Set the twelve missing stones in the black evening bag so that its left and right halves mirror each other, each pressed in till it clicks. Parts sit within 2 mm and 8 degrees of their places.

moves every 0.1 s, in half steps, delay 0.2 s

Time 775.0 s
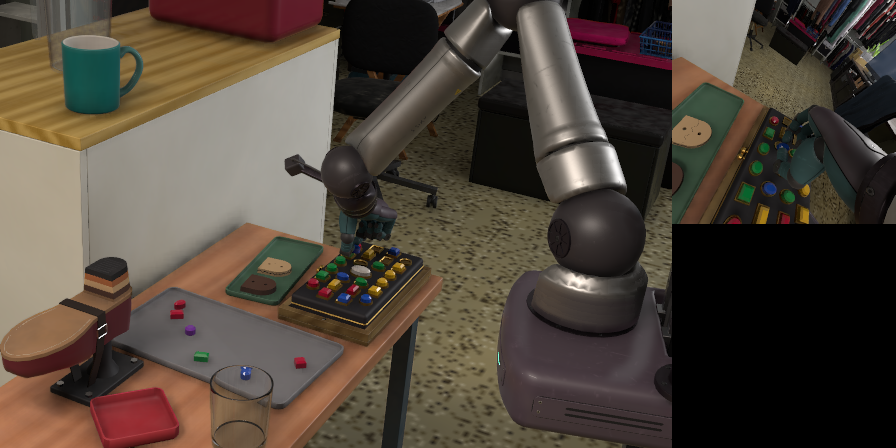C524 R525682628496599514548490587003t518533607i518557608m507545563r490543556l478542551e571566592

R504518502t500502499
R501510498
hold
hold
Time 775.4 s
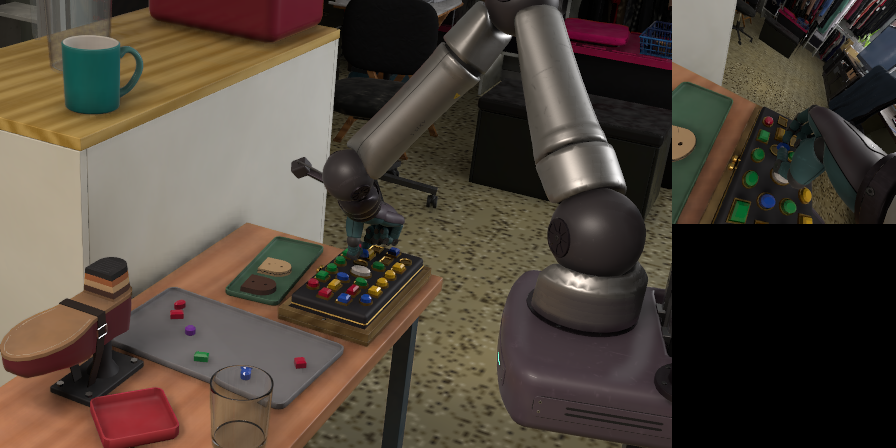C524 R528686629497599514553490584003t518533607i518558608m507545566r490542558l479541553e571568595

hold
R500506500
R499514502
R499518502
R500516500
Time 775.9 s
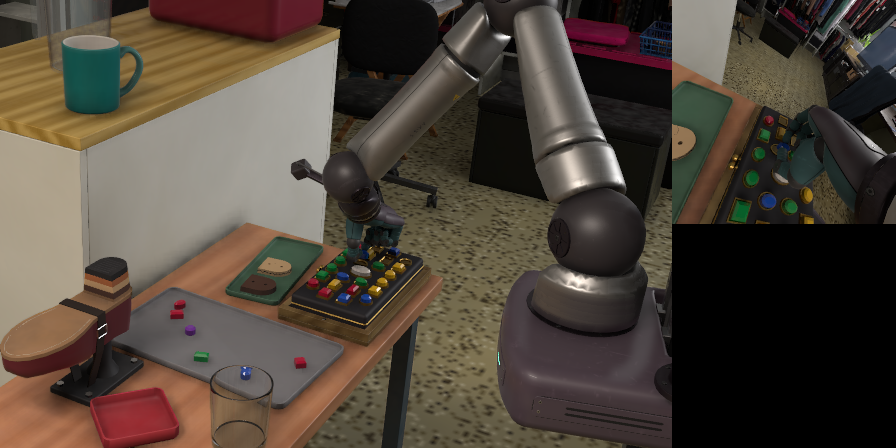C524 R528686629497599514553490584003t518533607i518558608m507545566r490542559l479541553e571569595

hold
Rm500499501r500500501l500500501
hold
hold
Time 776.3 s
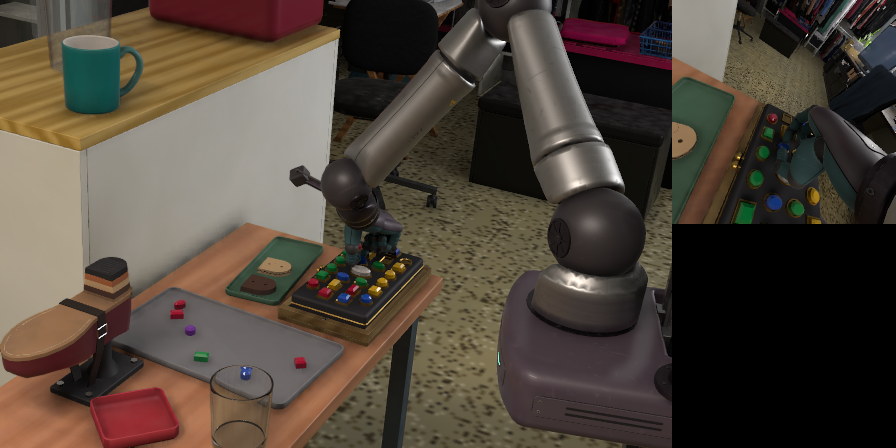C524 R527689630497599514553490584003t518533607i518558608m507545566r490542559l479541553e570571597

Rt499501499i500498499
Rt499500500i500499500m500501499r500500499l500500499
Rt500498500i500502500
Rt500495501i499504500
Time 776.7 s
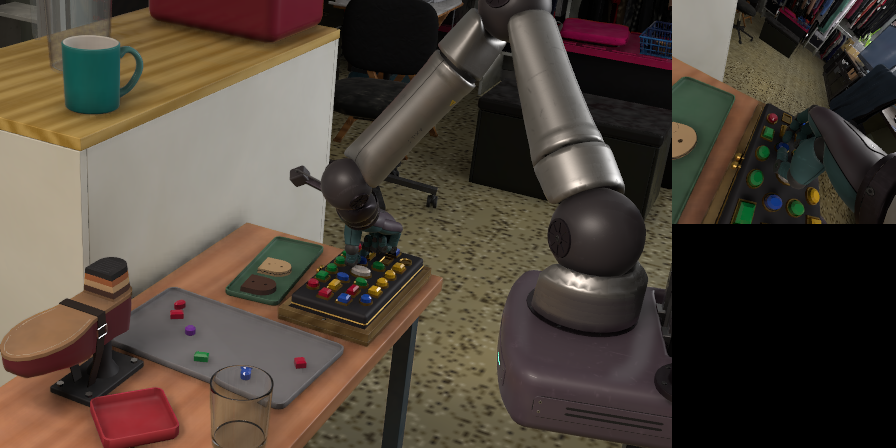C524 R527689630497599514553490584002t518533606i518558608m507544567r490542559l478541554e570571597

Rt500496501
Rt500497500
Ri500502500
hold
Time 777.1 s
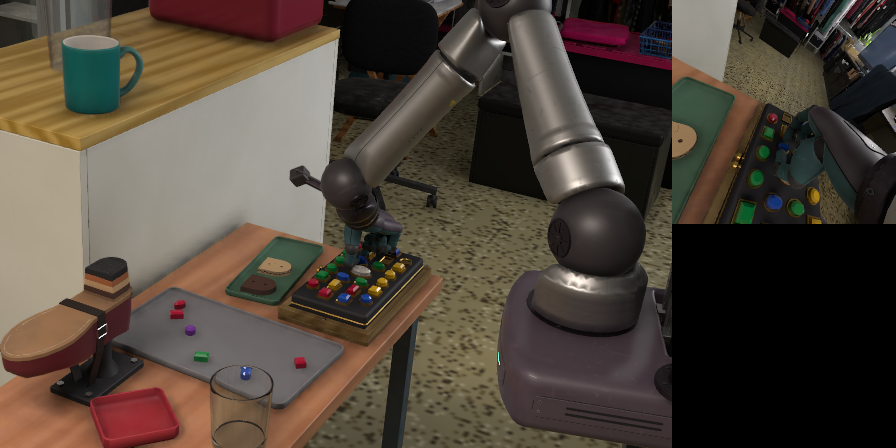C524 R527689629497599514553490584008t518530607i518561607m507545566r490542559l478541553e570571597

R503494499501498498500t499499500
R503482499500494496500
R506476507498488488500
R510480522499480482500t500501500i500501500m500499501r500500501l501500501
R512494529499480482500t500502500m500499505r500499504l501499503
R508508521m499500506r500499505l501499504
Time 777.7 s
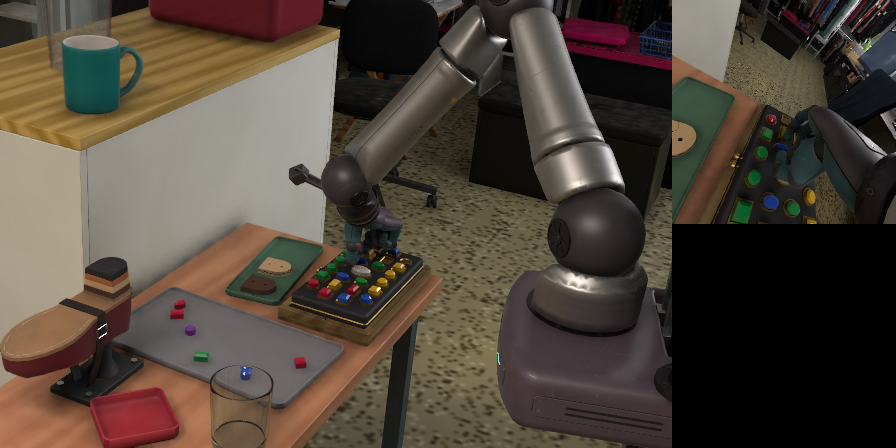C524 R528687630499599513550489586010t518529606i518562607m507545566r490542559l478541553e570569595

R504518506m499500506r500499505l500499504
R499528493r500499503
R497528488m500500502r500500502l500500502
hold
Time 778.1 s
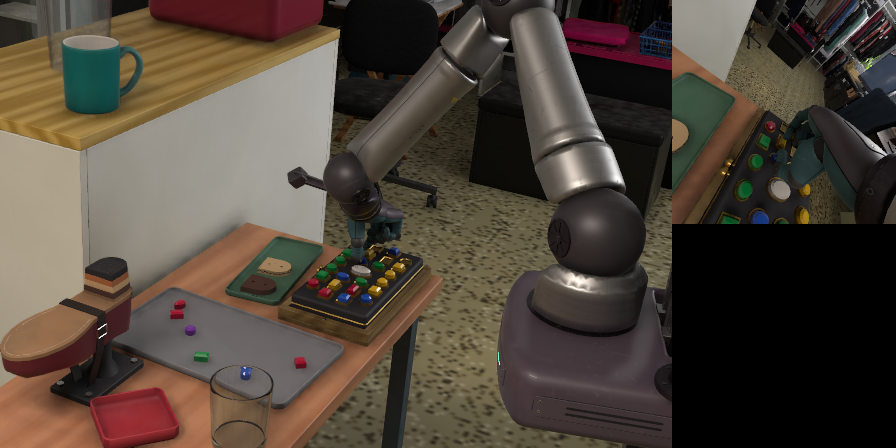C524 R529687633506599513541486590007t518531606i518563607m506544572r490541564l479539557e570570596

Rt501496504
R503518497498500499500t501494505
Rt501493506i499500501
Rt501492507i499500502
Rt501491508
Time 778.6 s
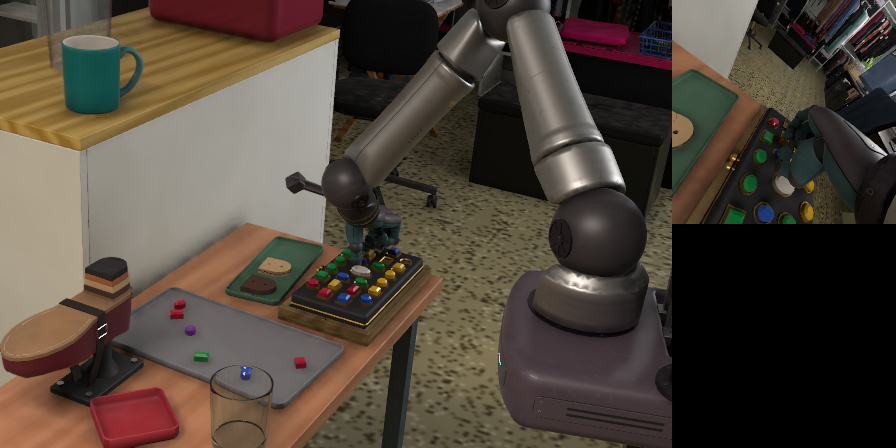C524 R528689632505599513541486590003t517535601i518563607m506544573r490540566l478539559e569571596

Rt501490508
Rt501489508
R503518499t501487509i499503501
R506510502t501486509i499503501
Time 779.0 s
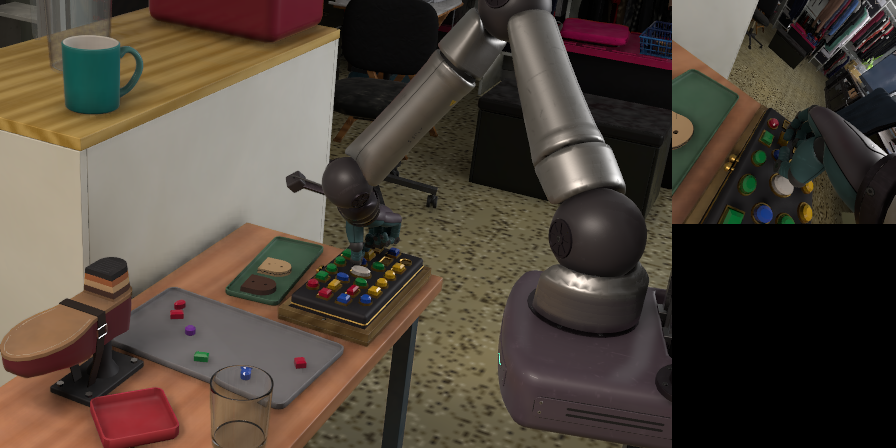C524 R528688632505599513541486590003t517535603i518562607m506544573r490540566l478539559e569571596

R505500504t501485509
R503490497500498500500t502485509
R495484481500492500500t501487507i500499500
R482480445497484501500t501490504i500499499e503478482
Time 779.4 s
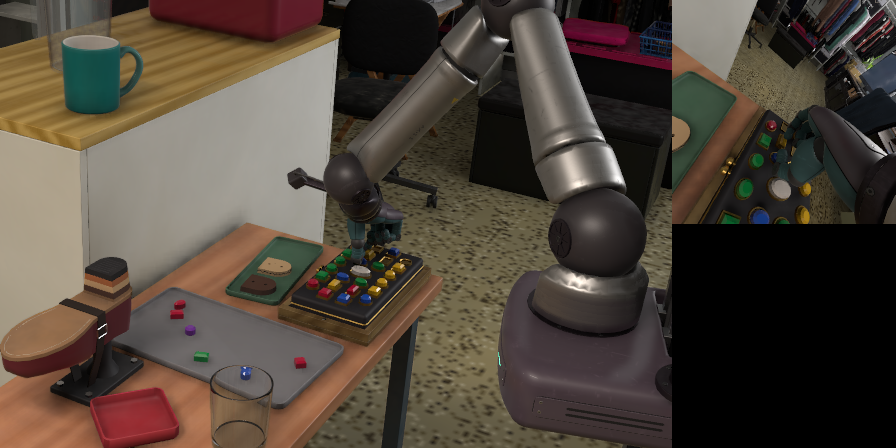C524 R529687633506599512541487590010t518530607i517565609m506544574r490540566l478539559e570570596

R472478412497476501500t500495501e498476475
R466484392497472501500t499505496
R464494385495472502500t499509495
R463502384493472501500t499509496
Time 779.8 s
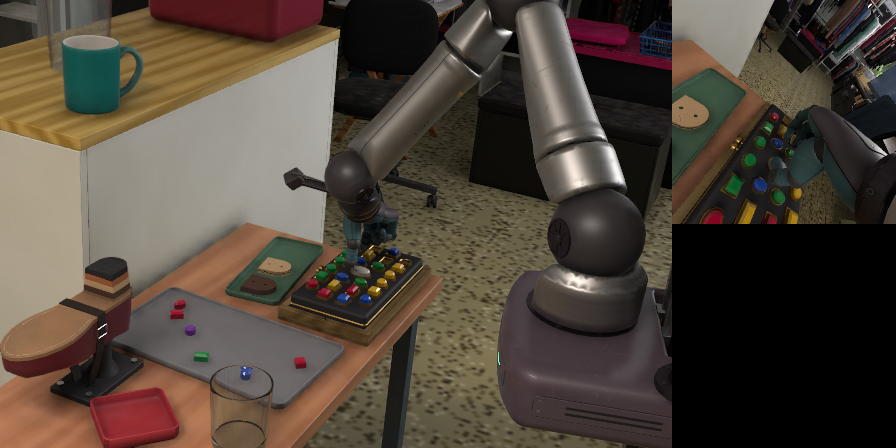C524 R526684623504599511531488594019t519520612i518564608m506544574r490540566l478539559e571566593

R463508384493470501500t500505498m500500501
R463512384493470501500e461506485
R463516384493470501500t500501499e456512490
R464518387493470501500e452518490
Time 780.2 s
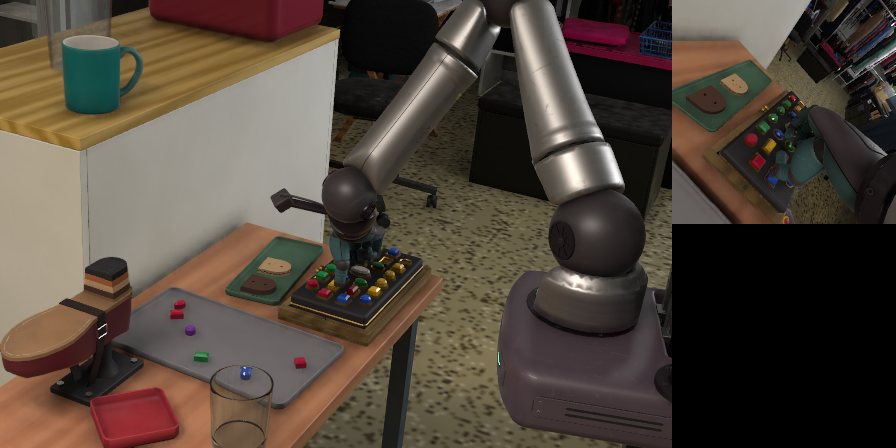C524 R519685603501600508514492599010t518529607i518564608m506544574r490540566l478539559e566564588

R464520387494470499500e445522487
R464524387494470499500e439526485
R464524391494472499500e437530484
R469524404494472499500
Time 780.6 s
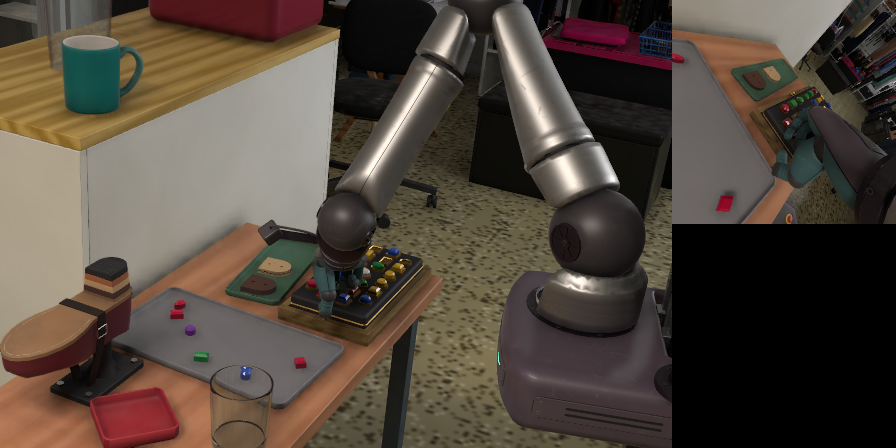C524 R512688582500600505496495600009t518530606i518564608m506544574r490540566l478539559e558567586

R477522423494476499500
R485520448496482500500
R492516468496488500500
R496510485
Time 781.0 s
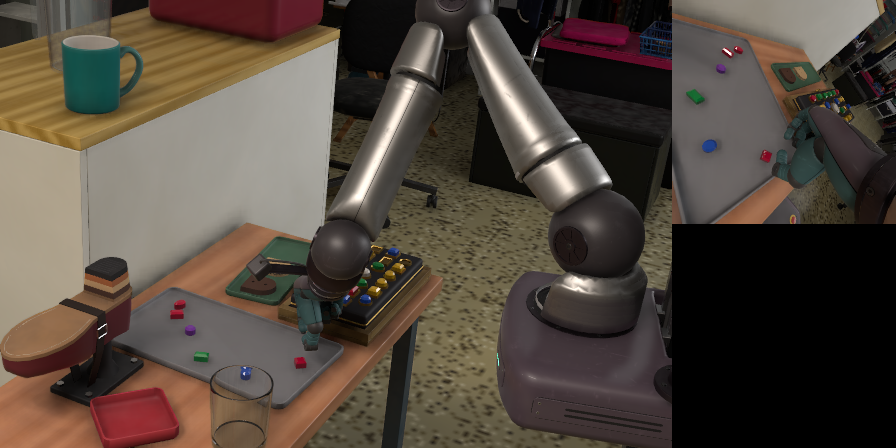C524 R506692566500600501480499598009t518530606i518564608m506544574r490540566l478539559e547571583

hold
R501500498500500500500
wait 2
R502514501
R502528501500502500500
